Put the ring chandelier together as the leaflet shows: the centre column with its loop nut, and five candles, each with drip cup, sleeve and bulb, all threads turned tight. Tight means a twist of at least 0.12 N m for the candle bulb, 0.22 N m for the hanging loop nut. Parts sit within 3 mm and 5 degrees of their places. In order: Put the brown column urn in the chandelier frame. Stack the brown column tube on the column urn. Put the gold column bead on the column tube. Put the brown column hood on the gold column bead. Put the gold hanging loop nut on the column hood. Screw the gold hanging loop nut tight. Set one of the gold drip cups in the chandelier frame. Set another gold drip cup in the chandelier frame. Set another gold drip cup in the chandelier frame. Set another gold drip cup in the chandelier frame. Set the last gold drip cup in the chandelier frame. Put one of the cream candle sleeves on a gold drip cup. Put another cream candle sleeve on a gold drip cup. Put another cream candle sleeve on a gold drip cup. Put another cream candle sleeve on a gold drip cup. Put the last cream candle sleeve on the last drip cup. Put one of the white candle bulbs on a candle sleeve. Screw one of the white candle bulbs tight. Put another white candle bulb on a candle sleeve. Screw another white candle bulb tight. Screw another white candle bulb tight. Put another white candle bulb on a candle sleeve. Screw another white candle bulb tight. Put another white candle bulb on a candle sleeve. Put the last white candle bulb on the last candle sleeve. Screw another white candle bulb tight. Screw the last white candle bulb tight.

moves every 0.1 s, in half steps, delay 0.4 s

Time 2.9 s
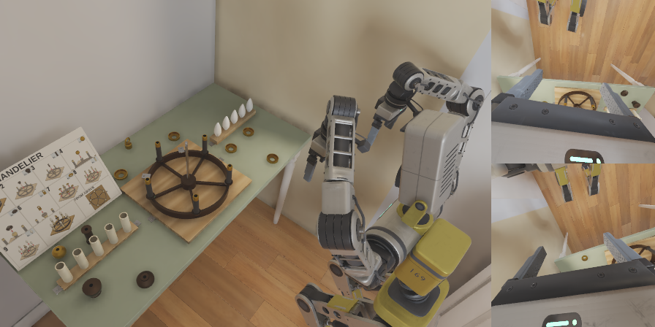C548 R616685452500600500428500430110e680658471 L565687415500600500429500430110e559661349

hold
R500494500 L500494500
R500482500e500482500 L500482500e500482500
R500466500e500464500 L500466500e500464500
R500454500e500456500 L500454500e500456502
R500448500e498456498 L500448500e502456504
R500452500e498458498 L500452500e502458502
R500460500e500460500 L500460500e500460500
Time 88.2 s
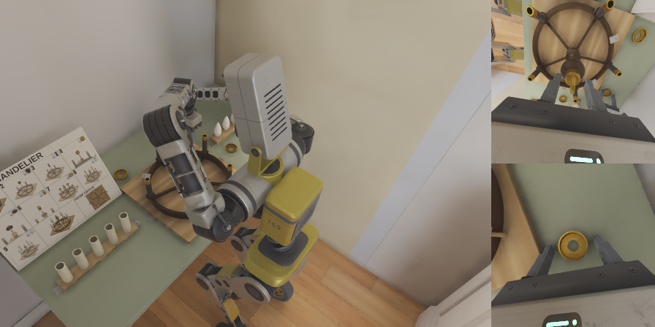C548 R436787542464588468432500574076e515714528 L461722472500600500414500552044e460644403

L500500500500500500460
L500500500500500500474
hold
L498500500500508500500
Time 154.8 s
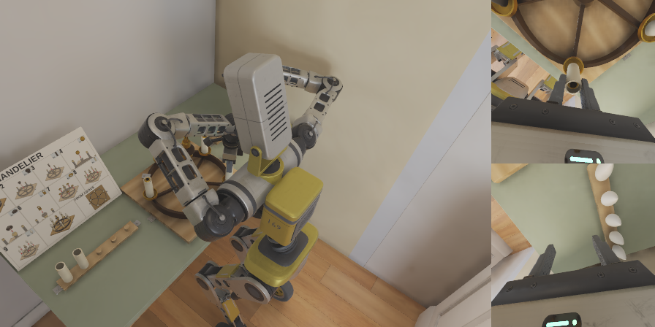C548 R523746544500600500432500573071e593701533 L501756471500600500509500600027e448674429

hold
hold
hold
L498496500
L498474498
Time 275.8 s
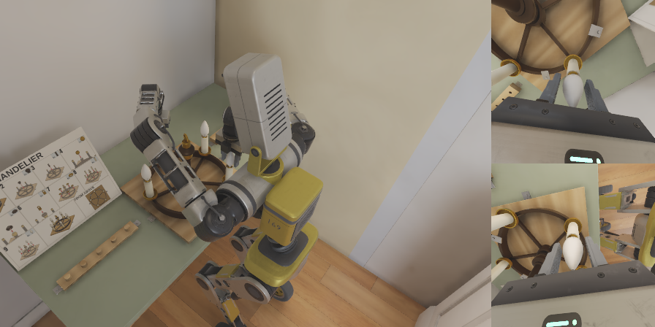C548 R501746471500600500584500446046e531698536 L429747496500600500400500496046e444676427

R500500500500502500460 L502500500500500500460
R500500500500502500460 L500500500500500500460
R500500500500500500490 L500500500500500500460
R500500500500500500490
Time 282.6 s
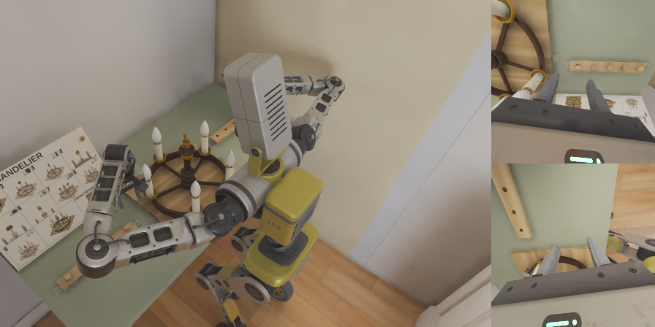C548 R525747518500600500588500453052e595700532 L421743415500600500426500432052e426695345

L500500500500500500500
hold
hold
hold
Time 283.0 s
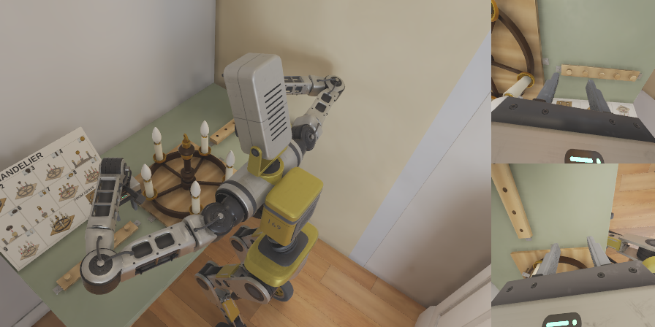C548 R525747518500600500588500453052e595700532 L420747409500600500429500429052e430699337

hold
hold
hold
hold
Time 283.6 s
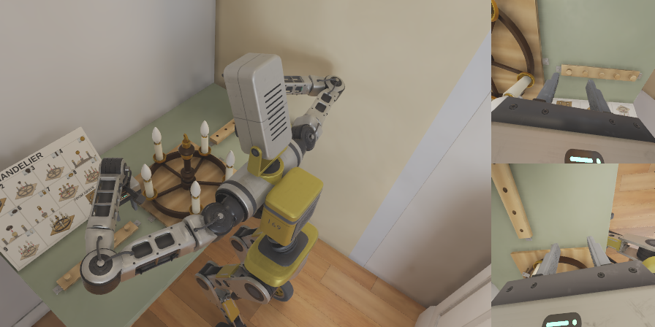C548 R525747518500600500588500453052e595700532 L420747409500600500430500429052e430699337

done
